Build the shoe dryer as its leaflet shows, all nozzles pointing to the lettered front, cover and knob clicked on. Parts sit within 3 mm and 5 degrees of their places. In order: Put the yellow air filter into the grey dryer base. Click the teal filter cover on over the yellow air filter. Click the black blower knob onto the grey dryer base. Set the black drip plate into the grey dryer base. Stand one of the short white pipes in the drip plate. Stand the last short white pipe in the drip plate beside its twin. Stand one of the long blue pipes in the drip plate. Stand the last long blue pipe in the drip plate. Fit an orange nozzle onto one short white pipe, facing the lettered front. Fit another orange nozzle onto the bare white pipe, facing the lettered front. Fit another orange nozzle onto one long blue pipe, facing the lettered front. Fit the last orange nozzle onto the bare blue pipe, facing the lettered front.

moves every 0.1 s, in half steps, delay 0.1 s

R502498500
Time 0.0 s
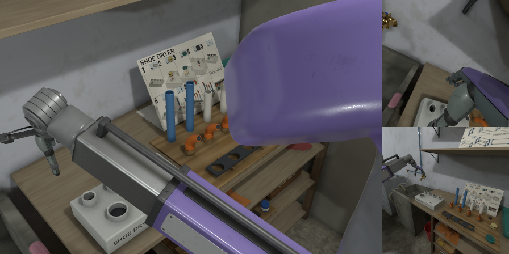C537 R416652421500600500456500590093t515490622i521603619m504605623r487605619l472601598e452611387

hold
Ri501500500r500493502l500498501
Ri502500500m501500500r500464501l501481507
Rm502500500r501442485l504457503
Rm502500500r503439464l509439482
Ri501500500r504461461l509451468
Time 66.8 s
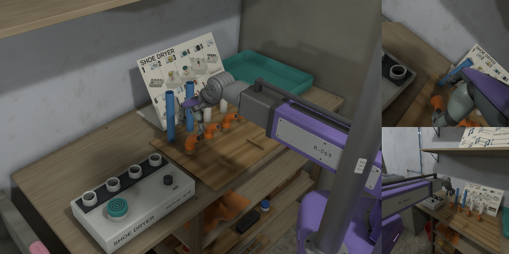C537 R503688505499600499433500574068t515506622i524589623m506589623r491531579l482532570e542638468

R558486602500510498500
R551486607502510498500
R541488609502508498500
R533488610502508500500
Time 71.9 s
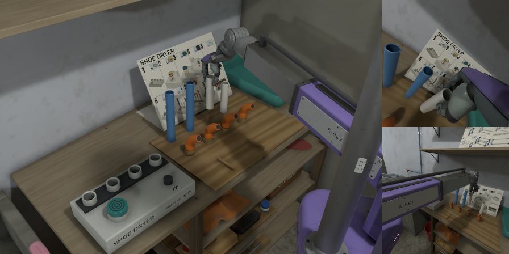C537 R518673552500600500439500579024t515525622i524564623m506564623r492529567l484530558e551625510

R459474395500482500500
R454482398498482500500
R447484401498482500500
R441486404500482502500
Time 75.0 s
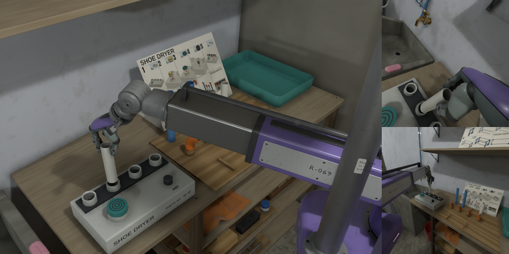C537 R440673453500600500411500545024t515525622i524564623m506564623r492528565l483531556e491625435

hold
R502498500
hold
hold
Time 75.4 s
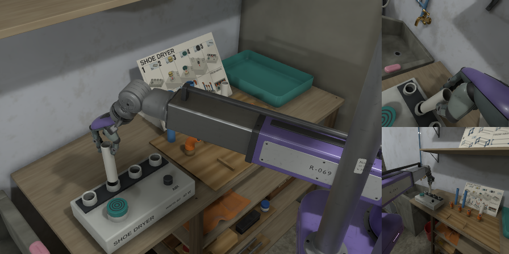C537 R440673454500600500411500545024t515525622i524564623m506564623r492528565l483531556e491626435

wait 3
R504500501
R504504501498500502500
R504508499496500501500
R504510499
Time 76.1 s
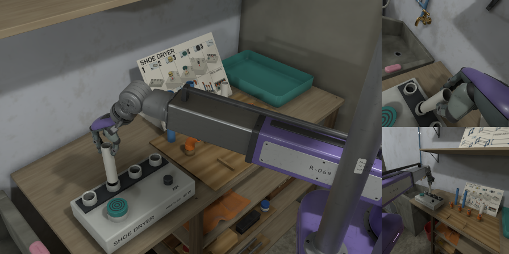C537 R440674454499600499411500545024t515525622i524564623m506564623r492528565l484531556e491626436

R502510500
R502510500t504523492m500491497r500501498
R502510500
R502508500
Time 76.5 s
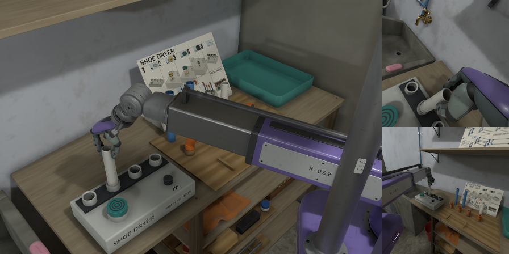C537 R441677454499600498411500545024t515526622i524564623m506564623r492529565l483531556e491628436

R502508500
R502510500
R502510498
R502510498
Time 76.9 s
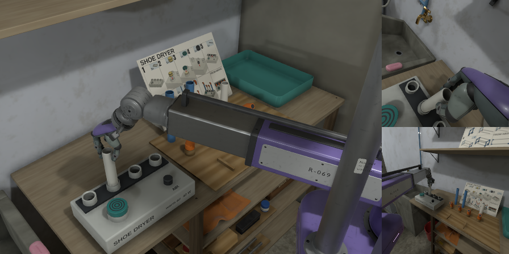C537 R441679454499600498411500545024t516526622i524564623m506564623r492529565l483531556e491630436

R502510500
R502510500
R504510501
R504508501
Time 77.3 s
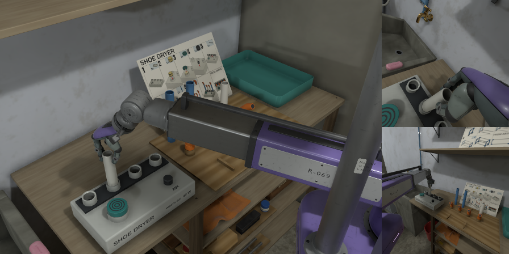C537 R441682454499600498411500545024t516526622i524564623m506564623r492529565l483531556e491633436

R502508500
hold
hold
hold
Rt501515496i499492498m500494498
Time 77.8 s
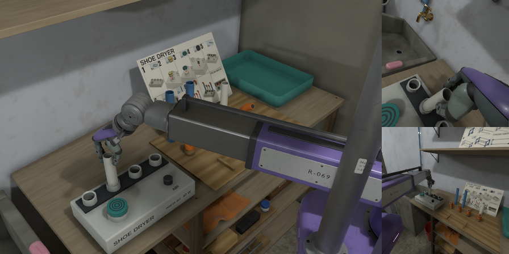C537 R441683454499600498411500545024t516526622i524564623m506564623r492529565l483531556e491634436

R502500500t500504499i500498499m500499499r500500499l500500501
Rt500499500i500501500m500501500r500500499l500500499
Rr499500500l501500500
Rt500499500i500501500m500501500r499500500l501500500
Ri500501500m500501500r500500501l500500501
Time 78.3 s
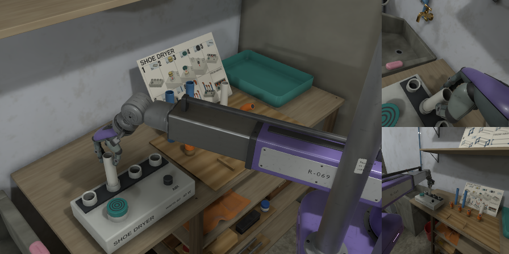C537 R441683454499600498411500545027t516524622i524566623m506565623r492529565l483531555e491634436

Rt500497500i500504500m500504500r501500500
R502496500t500493500i500509500m500509500r500500503l499500502
R502486500t500491500i500511500m500511500r500499505l500499505
R502472500t500490500i500512500m500512500r499502509l499500508
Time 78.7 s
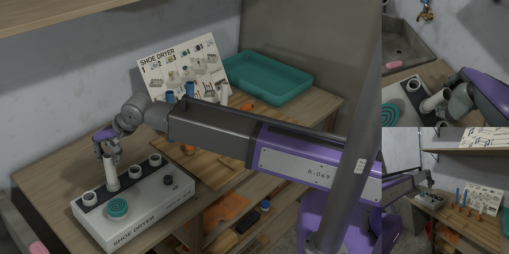C537 R441683454499600498411500545038t516519622i524572623m506572623r492529567l483531557e491633436

R504454501t500490500i500511500m500511500r499502508l500500510
R508444503t499491500i500509500m501510500r499502507l500501509
R524444515t499495500r500501504l500501506
R543450530t500499500
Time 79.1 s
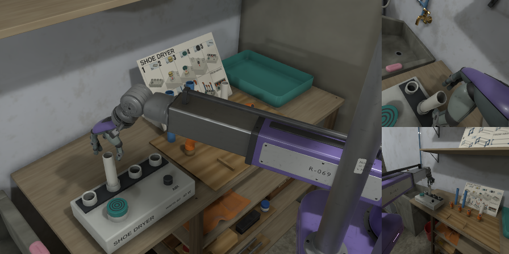C537 R441675454499600498411500545060t515509622i524584623m506584623r491531576l483531567e492627436

R568462551500504500500t500501500m500501500l500501502
R583474566500506500500
R590484574500510500500
R591492578500512500500
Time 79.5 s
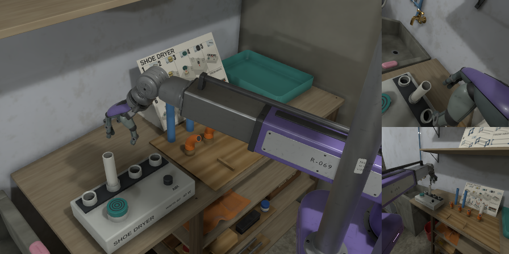C537 R453668463499600498412500547064t515508622i524587623m507587623r491531578l482532569e502621443

R589498578500512500500l500500501
R589502580500514498500
R588504583502516498500
R584508585502516498500
